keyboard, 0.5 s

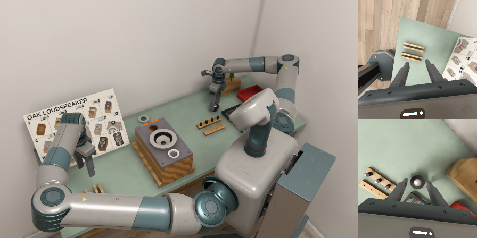R 232 1148 1380, 0 100 0, 49 0 87, 68. L -354 1002 781, 0 100 0, -80 0 60, 56. Base. Camera 1990, 1 68 74, 100 -2 0

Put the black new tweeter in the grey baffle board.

R> f3
